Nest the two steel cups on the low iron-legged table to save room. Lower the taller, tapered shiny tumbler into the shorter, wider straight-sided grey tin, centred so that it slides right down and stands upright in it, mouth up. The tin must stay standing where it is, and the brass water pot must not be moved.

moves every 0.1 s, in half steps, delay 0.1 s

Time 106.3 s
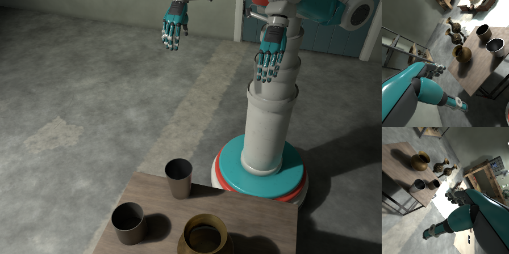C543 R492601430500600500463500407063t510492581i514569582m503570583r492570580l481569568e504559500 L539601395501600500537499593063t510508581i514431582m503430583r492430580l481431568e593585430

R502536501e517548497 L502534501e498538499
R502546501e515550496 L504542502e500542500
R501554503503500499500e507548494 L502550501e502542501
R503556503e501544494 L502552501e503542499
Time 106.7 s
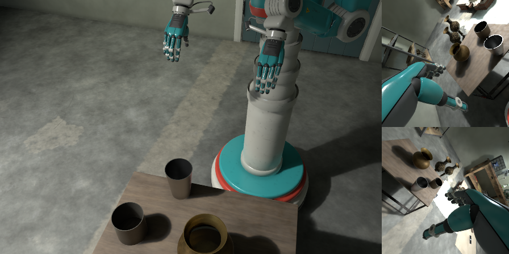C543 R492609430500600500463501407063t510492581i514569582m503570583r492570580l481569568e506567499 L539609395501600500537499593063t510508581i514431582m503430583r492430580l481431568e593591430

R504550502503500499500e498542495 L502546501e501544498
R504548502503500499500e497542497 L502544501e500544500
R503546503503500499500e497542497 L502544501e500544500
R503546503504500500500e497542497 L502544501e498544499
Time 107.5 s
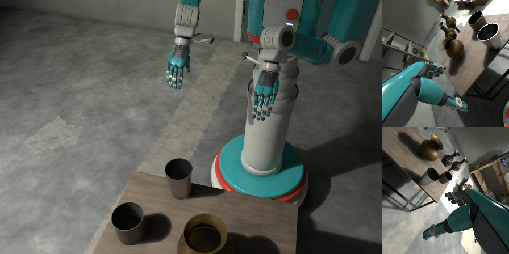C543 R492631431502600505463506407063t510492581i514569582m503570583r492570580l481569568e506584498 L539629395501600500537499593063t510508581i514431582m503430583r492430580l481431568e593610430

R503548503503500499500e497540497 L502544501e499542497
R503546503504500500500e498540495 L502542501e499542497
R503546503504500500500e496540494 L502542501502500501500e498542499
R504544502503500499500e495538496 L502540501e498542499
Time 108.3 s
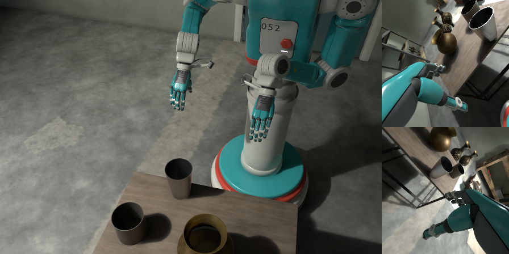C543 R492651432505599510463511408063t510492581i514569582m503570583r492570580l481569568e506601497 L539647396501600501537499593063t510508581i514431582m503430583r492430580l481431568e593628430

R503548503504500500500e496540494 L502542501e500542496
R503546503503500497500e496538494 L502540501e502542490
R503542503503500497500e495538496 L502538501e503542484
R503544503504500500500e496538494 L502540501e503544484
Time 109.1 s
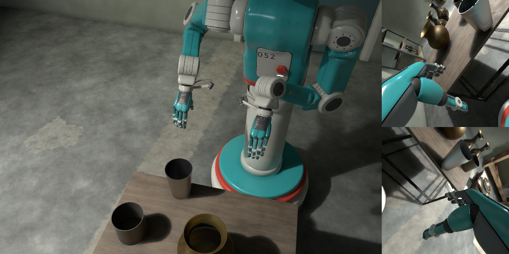C543 R493670434507598517463518409063t510492581i514569582m503570583r492570580l481569568e505617495 L539663395500600501537499593063t510508581i514431582m503430583r492430580l481431568e593648426

L502504501
hold
hold
hold
R502502501 L502504501
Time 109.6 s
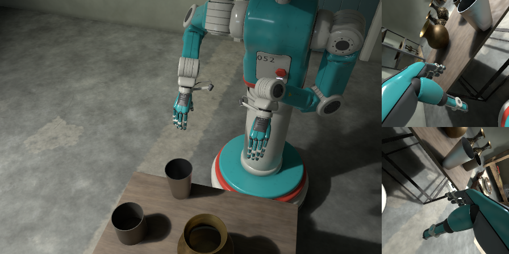C543 R493670434507598517463518409063t510492581i514569582m503570583r492570580l481569568e505618495 L539664395501600501537499593063t510508581i514431582m503430583r492430580l481431568e593648426

R502510501e503514497 L502512501e500510500
R502522501e511528496 L502522501e498522499
R500530500e517538497 L502528501e498532499
R500532500e515538496 L501530503e499532497
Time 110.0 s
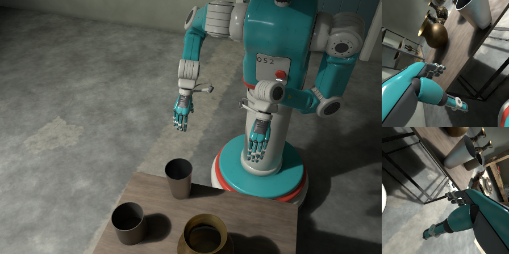C543 R493674434507598517463518409063t510492581i514569582m503570583r492570580l481569568e507623495 L539667395501600501537499593063t510508581i514431582m503430583r492430580l481431568e594652426

R501526503e508530497 L502524501e499528497
R501516503e501516498 L500514500e500518489
Re499506497 L500504500e501506487
hold
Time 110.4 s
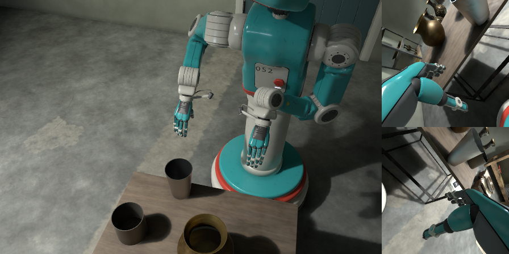C543 R493678434507598517463518409063t510492581i514569582m503570583r492570580l481569568e508626495 L539672396501600501537499593063t510508581i514431582m503430583r492430580l481431568e594656425

hold
hold
R496494489498496499500t500503501i500497501m500497500r500497500l500498501
R489486475494492499500t500511502i500495501r500494500l500496502
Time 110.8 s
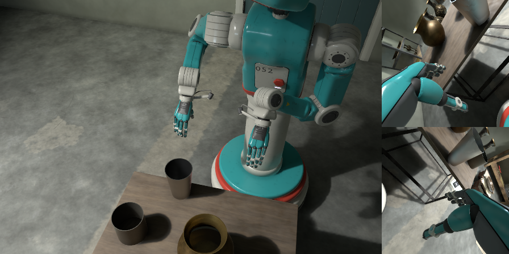C543 R493678434507598517463518409063t510492581i514569582m503570583r492570580l481569568e508626494 L539672395501600501537499593063t510508581i514431582m503430583r492430580l481431568e594656425

R481476459488488501500t500504501i500497501m500496500r500496500l500497502
R476468445483484503500t500504500i500496500m500495500r500495500l500494503
R476462432479480502500t500501499i500497499m500495500r500495500l500499501
R477458424477478503500i500491499m500495500r500495500l500497501
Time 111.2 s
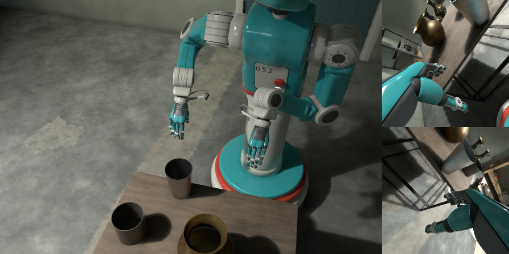C543 R489674425505599510471511405057t510499583i514565583m503565583r492565580l481565570e500628491 L539672395501600501537499593063t510508581i514431582m503430583r492430580l481431568e594656425

R483454417477476503500t500503500i500497500m500495500r500495500l500496501
R491454417477476503500t500504500i500495500m500495500r500495500l500495502
R508454420477478503500t500505500i500494500m500495500r500495500l500496501
R521456424477478503500i500496500m500495500r500495500l500496500
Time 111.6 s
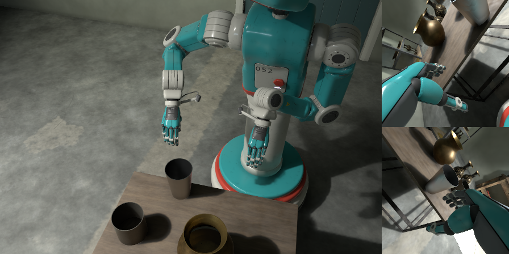C543 R485665408503600494488494401047t510502582i514559583m503559583r492558580l482558572e487630481 L539672395501600501537499593063t510508581i514431582m503430583r492430580l481431568e594656425

R525468430479480503500t500504500i500497500m500495500
R523482436483482503500m500499500
R516494450490488502500t501515498i500491499m500497499
R509502467496496500500t500502500i500499500m500499500
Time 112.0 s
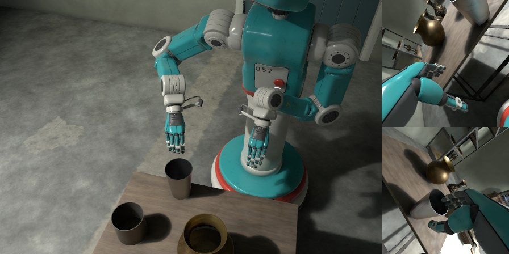C543 R489658392503598480503480402037t510506582i514554583m503554583r492554580l482554572e480633469 L539672395501600501537499593063t510508581i514431582m503430583r492430580l481431568e594656425

R505504485t501515497i500492499m500495499
Rt499495500i500504500m500500501
R502498501
hold
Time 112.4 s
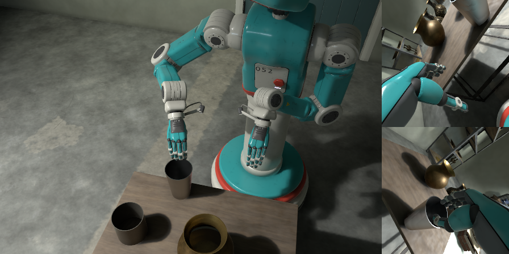C543 R491659387504598478505478403022t511517581i514548582m503551582r492553580l482554572e479635465 L539672395501600501537499593063t510508581i514431582m503430583r492430580l481431568e594656425

R502500501t500496501m500501500
R499508502
R499520502
R499530502
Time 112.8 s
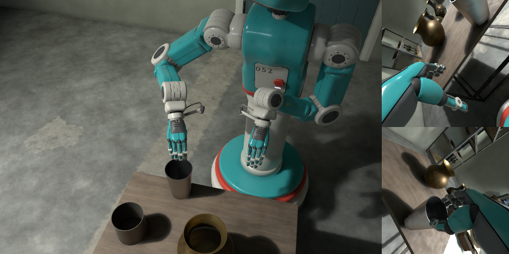C543 R490659387504598478505478403034t510509582i514553582m503553583r492553580l482554572e479635465 L539672395501600501537499593063t510508581i514431582m503430583r492430580l481431568e594656425

R500538500
R502538501
R502532501499498502500
R502526501
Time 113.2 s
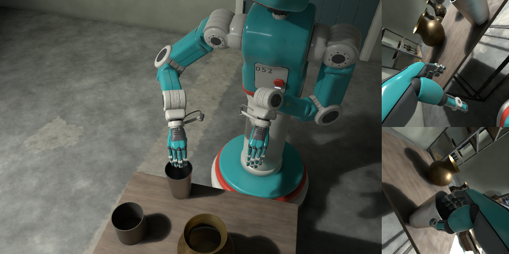C543 R490668387504597478505478403034t510509582i514553582m503553583r492553580l482554572e482638465 L539672395501600501537499593063t510508581i514431582m503430583r492430580l481431568e594656425

R502520501
R501510503
hold
hold
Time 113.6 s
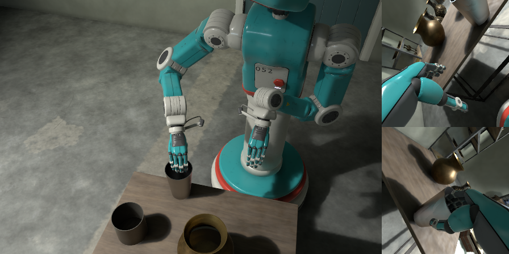C543 R490672387503597478506478403034t510509582i514553582m503553583r492553580l482554572e483638465 L539672395501600501537499593063t510508581i514431582m503430583r492430580l481431568e594656425

Rt500505500i500495501m500495500r500495500l500496500
hold
Rt500506500i500495500m500495500r500495500l500496500
Rt500506500i500493500m500495500r500495500l500496500
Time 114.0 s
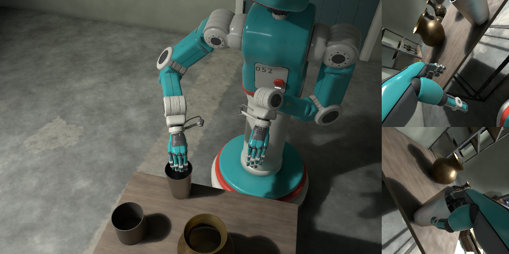C543 R490671387503597478506478403026t510513582i514549583m503549583r492549580l482551572e483638465 L539672395501600501537499593063t510508581i514431582m503430583r492430580l481431568e594656425

Rt500505500i500493500m500495500r500495500l500496500
Rt500505500i500494500m500495500r500495500l500496500
Rt500505500i500493500m500494500r500495500l500495500
Rt500506500i500493500m500494500r500495500l500495500
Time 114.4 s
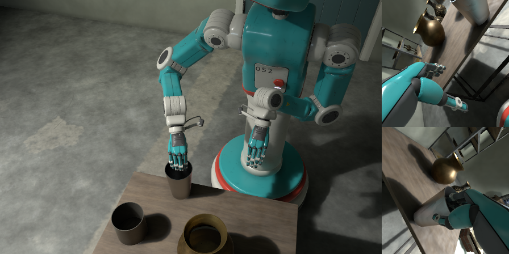C543 R490671387503597478506478403012t510519582i514541583m503542583r492543580l482545572e483638465 L539672395501600501537499593063t510508581i514431582m503430583r492430580l481431568e594656425

Rt500506500i500493500m500494500r500495500l500494500
Rt500506500i500493499m500494500r500495500l500494500
Rt500501499i500497499m500494499r500495500l500494500
Rt501508498i500493498m500498499r500491500l501492500
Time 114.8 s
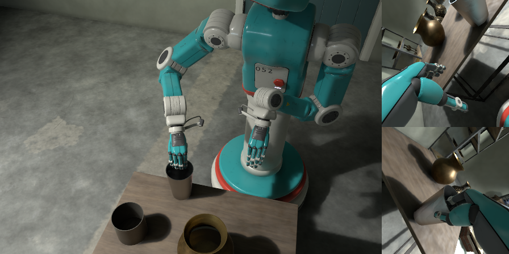C543 R490671387503597478506478403003t510522583i514535584m503535583r492537581l481539573e483638465 L539672395501600501537499593063t510508581i514431582m503430583r492430580l481431568e594656425

Rt502519492i499490496m500497498r500492500l501498499
Rt503528486i499487494m500497497l501498499
Rl500498499
Ri498484492m500497498r501495497l499499500
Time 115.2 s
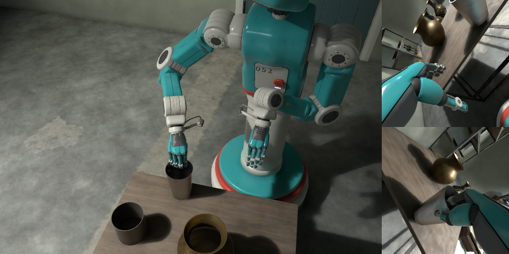C543 R490671387503597478506478403000t511526582i513536584m503532580r491531581l482536572e483638465 L539672395501600501537499593063t510508581i514431582m503430583r492430580l481431568e594656425

Rt501522488i500482491r502494497
Rl500499500
R502496501t500523488i498483492m501499500
Rr501497498
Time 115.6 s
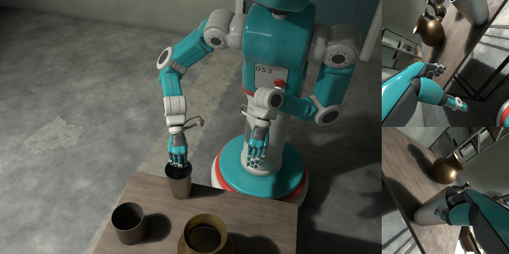C543 R490671387503597478506478403000t512526582i514535583m503531580r492530581l482535572e483638465 L539672395501600501537499593063t510508581i514431582m503430583r492430580l481431568e594656425

hold
hold
R502480501t499523488r500497498
R500460500498502499500
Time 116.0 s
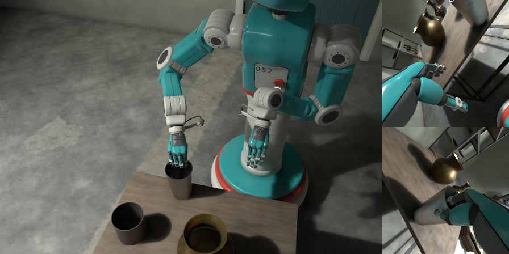C543 R490671387503597478506478403000t512526582i515535584m503531581r493530581l482535572e483638465 L539672395501600501537499593063t510508581i514431582m503430583r492430580l481431568e594656425

R495434496500506500500
R488416488500510500500
R476414476499512502500t499526485i497482491m500498499r501496498l500498499
R466422463499514502500t499529482i497480489m500497498
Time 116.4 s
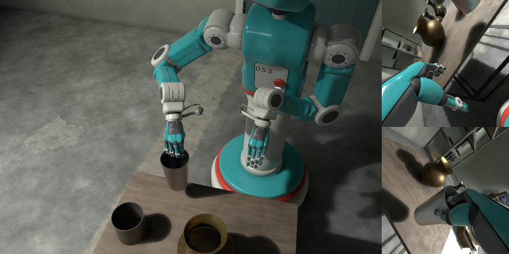C543 R488657385502597478501478403000t512526582i515535584m503531581r492530580l482535572e479635463 L539672395501600501537499593063t510508581i514431582m503430583r492430580l481431568e594656425

R452440450499514502500t500531480i497478488m500496498r501495497
R440460438500514500500l500499500
R431478429500516500500m500497498
R426490425499516502500r501496498
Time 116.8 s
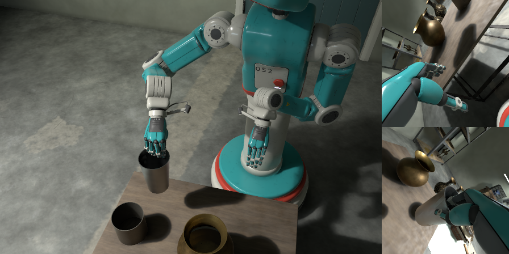C543 R475646371499598478489478403000t512526582i514535583m504531580r492530580l482534572e474633447 L539672395501600501537499593063t510508581i514431582m503430583r492430580l481431568e594656425

R430500427498516504500
R438506434499514502500
R457514454499508502500
R477518474499504502500
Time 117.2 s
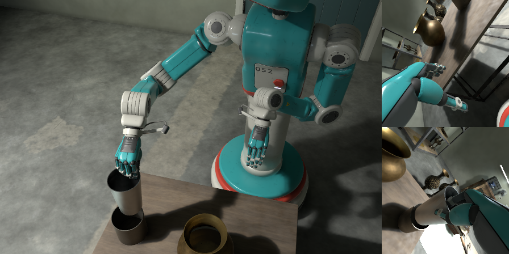C543 R461647358497598478480478405000t512526582i514535583m504531580r491530580l482534572e475632433 L539672395501600501537499593063t510508581i514431582m503430583r492430580l481431568e594656425

R492514490
hold
hold
Rt499530479m499497498r502495497
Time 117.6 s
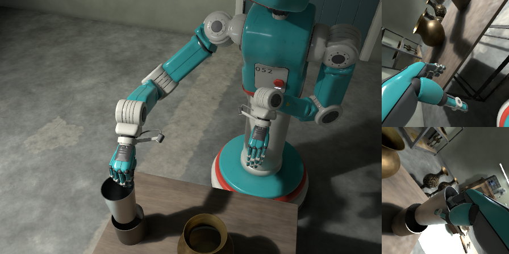C543 R460649356496597478479478405000t512526582i514535583m504531580r491530580l482534572e476632432 L539672395501600501537499593063t510508581i514431582m503430583r492430580l481431568e594656425

R501500503
R502510501
R502524501503500499500t499530480r500497498l500498499
R502540501505498498500
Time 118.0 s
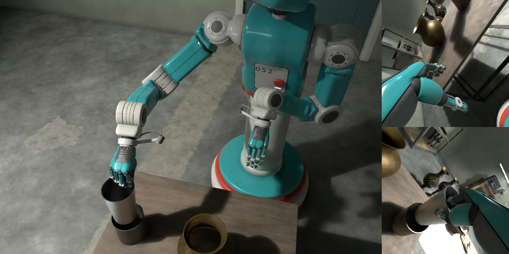C543 R460651356496598478479478405000t512526582i514535583m503531580r493530580l482534572e476632432 L539672395501600501537499593063t510508581i514431582m503430583r492430580l481431568e594656425

R502552501505498498500
R502556501
R504554502
R501544503
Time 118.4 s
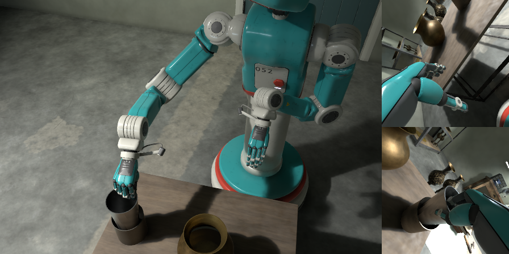C543 R460664356497598481480481404000t512526582i514535583m503531580r492530580l482534572e479636431 L539672395501600501537499593063t510508581i514431582m503430583r492430580l481431568e594656425

R501532503
R502522501
R504516502
R504508502t498530480r501496498l500499500
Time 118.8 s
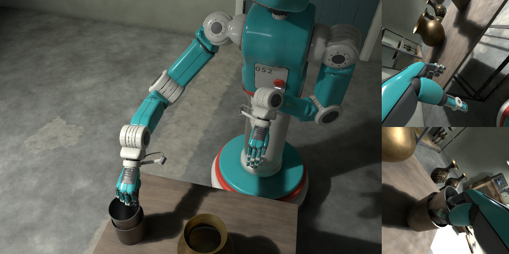C543 R460669356497598481480481404000t512526582i514535583m503531580r492530580l482534572e480637431 L539672395501600501537499593063t510508581i514431582m503430583r492430580l481431568e594656425

hold
hold
R501498503t499523487i498483492m500498499r500497498
Rt498509497i500494498m500499500r500499499l500499500
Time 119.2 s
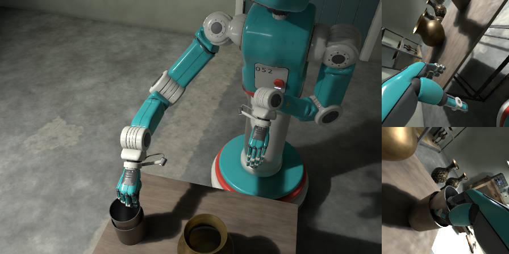C543 R460670356497598481480481404000t511526582i514535583m503531580r493530580l482534572e481637431 L539672395501600501537499593063t510508581i514431582m503430583r492430580l481431568e594656425

Rt500499500i500501500m500501500r500501500l500501500
Rt500497500i500503500m500503500r500503500l500502500
Rt500496499i500506500m500506500r500505500l499504500
Rt499489499i499516499m500514501r500514501l499513500
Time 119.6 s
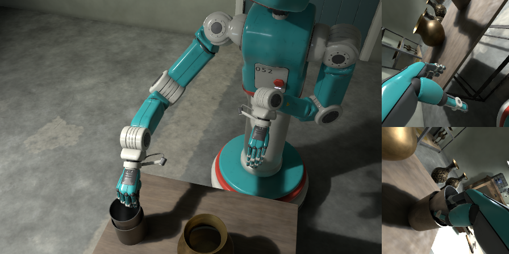C543 R460670356497598481480481404003t512523582i514538584m503534580r492533580l482536572e480637431 L539672395501600501537499593063t510508581i514431582m503430583r492430580l481431568e594656425

Rt498490500i499513498m500512502r500512500l499511500
Rt499494500i499507499m500509502
Ri500500499m500504501r500506500l500505499
Ri500498501
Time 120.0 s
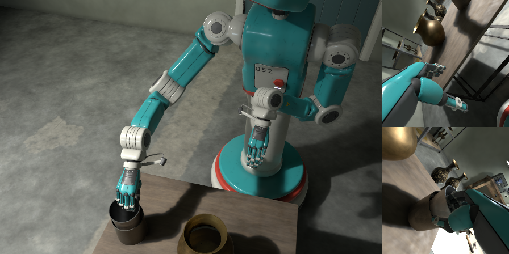C543 R460670356497598481480481404024t510514582i513550582m503545582r492545580l482547572e480637431 L539672395501600501537499593063t510508581i514431582m503430583r492430580l481431568e594656425

R502496501t499497500i501502500m499505500r500506500l500506500
R502482501l500504500
R504466502t499494500i500505500m500507500r500506500l500506500
R503444503t500490500i500509500m500510500r500510500l500509499
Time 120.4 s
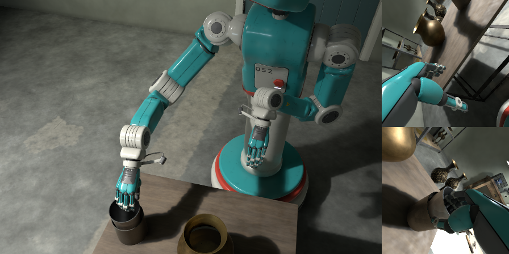C543 R460668356497598481480481404029t510512582i514551582m502550582r492551580l482552572e480637431 L539672395501600501537499593063t510508581i514431582m503430583r492430580l481431568e594656425

R504426506
R506418520
R510420540
R513434554i500501500
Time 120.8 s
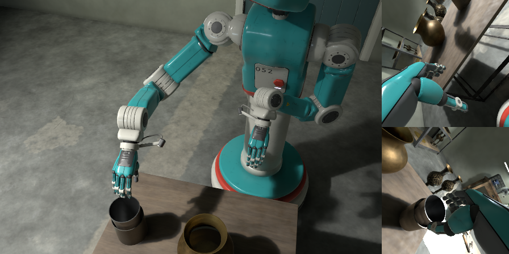C543 R461651361497598481480481404046t510503582i514559583m503559582r492560580l482561571e475633435 L539672395501600501537499593063t510508581i514431582m503430583r492430580l481431568e594656425

R516450558
R512464547
R509476533
R505488518
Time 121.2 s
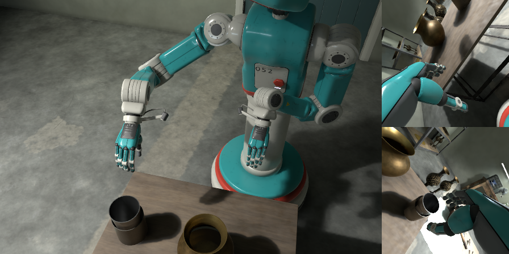C543 R463643370497598481480481404047t510502582i514560583m503559582r492560580l482561571e472630444 L539672396501600501537499593063t510508581i514431582m503430583r492430580l481431568e594656425

hold
hold
hold
hold
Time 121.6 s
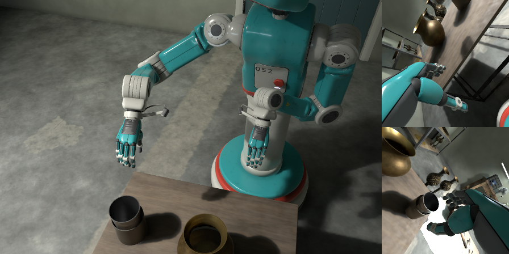C543 R463643371497598481480481404047t510502582i514560583m503559582r492560580l482561571e472629445 L539672395501600501537499593063t510508581i514431582m503430583r492430580l481431568e594656425

hold
hold
hold
hold
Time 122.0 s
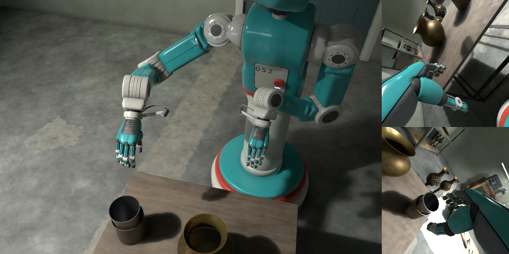C543 R463643371497598481480481404047t510502582i514560583m503559582r492560580l482561571e472629445 L539672395501600501537499593063t510508581i514431582m503430583r492430580l481431568e594656425

hold
hold
hold
hold
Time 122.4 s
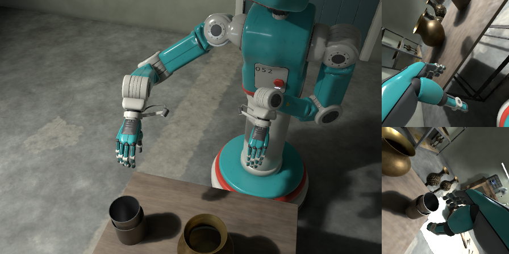C543 R463643371497598481480481404047t510502582i514560583m503559582r492560580l482561571e472629445 L539672395501600501537499593063t510508581i514431582m503430583r492430580l481431568e594656425

done
